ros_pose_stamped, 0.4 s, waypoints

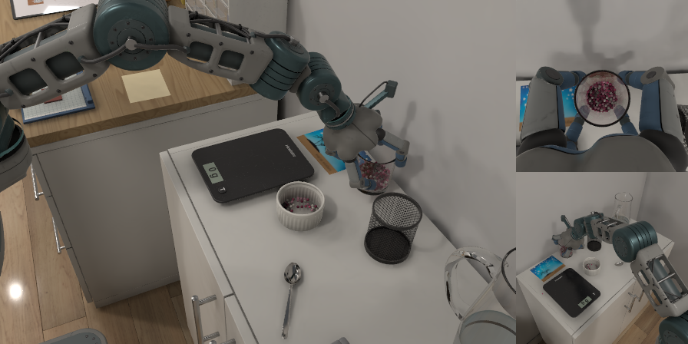R 851 -50 66, 58 -3 -82, -61 -68 -41, 77, tips 0 -48 157, 48 0 157, 0 48 157, -48 0 157. Camera 344 -627 709, 30 67 -68, 92 -40 1
pose: {position: {x: 0.8506, y: -0.0496, z: 0.0657}, orientation: {x: -0.872, y: 0.385, z: -0.283, w: 0.109}}
gripper: {position: 0.0770}
thumb: {thumb_x: 0.0000, thumb_y: -0.0478, thumb_z: 0.1566}
index: {index_x: 0.0482, index_y: 0.0000, index_z: 0.1570}
middle: {middle_x: 0.0000, middle_y: 0.0483, middle_z: 0.1574}
ring: {ring_x: -0.0483, ring_y: 0.0000, ring_z: 0.1574}

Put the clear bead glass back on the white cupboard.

pose: {position: {x: 0.8504, y: -0.0495, z: 0.0658}, orientation: {x: -0.872, y: 0.386, z: -0.282, w: 0.108}}
gripper: {position: 0.0779}
thumb: {thumb_x: 0.0000, thumb_y: -0.0494, thumb_z: 0.1568}
index: {index_x: 0.0498, index_y: 0.0000, index_z: 0.1570}
middle: {middle_x: 0.0000, middle_y: 0.0499, middle_z: 0.1574}
ring: {ring_x: -0.0499, ring_y: 0.0000, ring_z: 0.1574}
